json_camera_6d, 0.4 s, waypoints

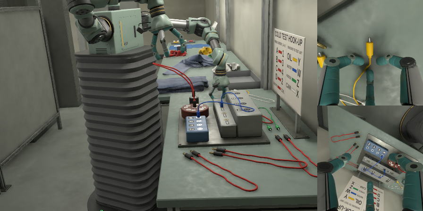R 41 -207 1319, 28 95 13, 17 -18 97, 100, tips 0 -58 147, 50 29 147, -50 29 146. L 353 -25 1875, 8 95 30, -100 9 -3, 31, tips 0 24 133, 20 -12 132, -20 -12 132. Base. Camera 561, -8 -95 -29
{"right": {"position": [0.041, -0.207, 1.319], "rotation": [-0.946, 0.249, 0.209, 0.167, -0.178, 0.970], "gripper": 0.100, "thumb": [0.000, -0.058, 0.147], "index": [0.050, 0.029, 0.147], "middle": [-0.050, 0.029, 0.146]}, "left": {"position": [0.353, -0.025, 1.875], "rotation": [0.053, 0.295, -0.954, -0.996, 0.089, -0.028], "gripper": 0.031, "thumb": [0.000, 0.024, 0.133], "index": [0.020, -0.012, 0.132], "middle": [-0.020, -0.012, 0.132]}, "base": [0.000, 0.000, 0.000]}

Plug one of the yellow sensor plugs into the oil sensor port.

{"right": {"position": [0.041, -0.207, 1.319], "rotation": [-0.946, 0.249, 0.209, 0.168, -0.178, 0.970], "gripper": 0.100, "thumb": [0.000, -0.058, 0.147], "index": [0.050, 0.029, 0.147], "middle": [-0.050, 0.029, 0.146]}, "left": {"position": [0.348, -0.054, 1.868], "rotation": [0.151, 0.238, -0.959, -0.988, 0.022, -0.150], "gripper": 0.021, "thumb": [0.000, 0.018, 0.131], "index": [0.015, -0.009, 0.130], "middle": [-0.014, -0.008, 0.130]}, "base": [0.000, 0.000, 0.000]}
